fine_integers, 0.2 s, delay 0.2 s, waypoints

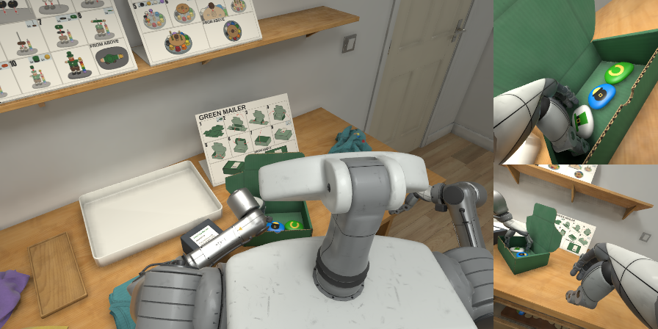R 549 -363 974, 15 45 -88, 85 39 34, 30, tips 15 27 134, 25 74 135, 6 73 135, -11 74 132. L 616 61 848, 2 5 -100, -92 39 0, 77, tips 11 -3 134, 26 -96 136, 7 -96 136, -12 -93 131. Base. Camera -211 137 1780, 78 -5 -62, -7 -100 -2
54901,-36333,97422,-15105,-25333,-7195,3005,1471,2729,13438,2491,7364,13517,631,7345,13497,-1108,7392,13158,61621,6088,84814,-17039,25866,457,7665,1080,-308,13395,2557,-9590,13559,671,-9596,13577,-1166,-9290,13118,0,0,0

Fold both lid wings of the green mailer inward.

54894,-36347,97419,-15107,-25340,-7193,2926,1512,2726,13445,2486,7357,13563,667,7323,13475,-1109,7389,13161,59700,7232,93814,-17040,25866,468,7565,1095,-446,13395,2557,-9645,13554,666,-9682,13574,-1166,-9857,13117,7,44,-2
